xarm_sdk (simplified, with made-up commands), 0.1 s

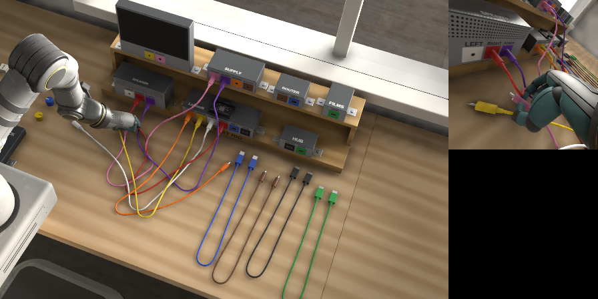R 459 -119 796, 22 9 -97, 39 -92 0, 0, tips 15 29 90, 15 47 92, 6 37 53. Base. Camera -362 -688 2160, 53 19 -83, 39 -92 4
arm.set_servo_cartesian([458.6, -119.4, 796.1, 179.8, -13.9, 23.0])
arm.set_gripper_position(3)
arm.move_thumb(14.6, 29.1, 90.0)
arm.move_index(15.5, 46.5, 91.9)
arm.move_middle(5.7, 37.4, 52.9)
base.move(0.0, 0.0, 0.0)

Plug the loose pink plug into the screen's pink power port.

arm.set_servo_cartesian([454.4, -113.8, 819.0, 179.3, -17.4, 28.7])
arm.set_gripper_position(0)
arm.move_thumb(16.8, 46.8, 78.2)
arm.move_index(19.3, 28.1, 78.1)
arm.move_middle(5.7, 37.5, 52.9)
base.move(-0.1, -0.1, 0.0)
